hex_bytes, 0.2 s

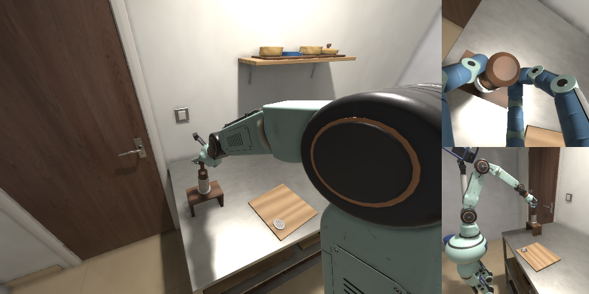R -64 429 543, -30 73 61, 91 3 41, 23, tips 0 -41 147, 8 5 145, -7 4 145. Base. Camera 733, 0 55 83, 100 0 0

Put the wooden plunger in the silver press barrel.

7E6800821800800800F27800800800800800800800800800800800800
